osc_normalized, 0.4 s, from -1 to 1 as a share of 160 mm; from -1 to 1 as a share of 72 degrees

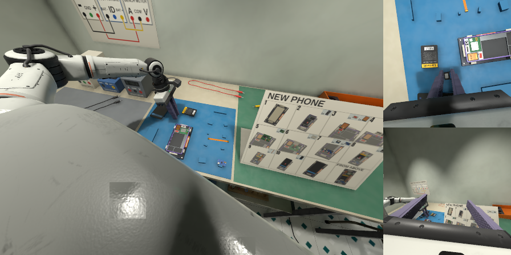R 314 -279 470, 69 72 -7, 67 -67 -31, 128. L 457 375 16, 9 -23 -97, -94 -35 0, 22. Base. Head 35 53. Camera 130 42 523, 49 34 -80, 58 -82 0

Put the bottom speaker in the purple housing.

[0.000, 0.000, 0.000, 0.000, 0.000, 0.000, -1.00, -0.074, -0.048, 0.239, 0.000, 0.000, 0.000, 0.70, 0.000, 0.000, 0.000, 0.000, 0.000]
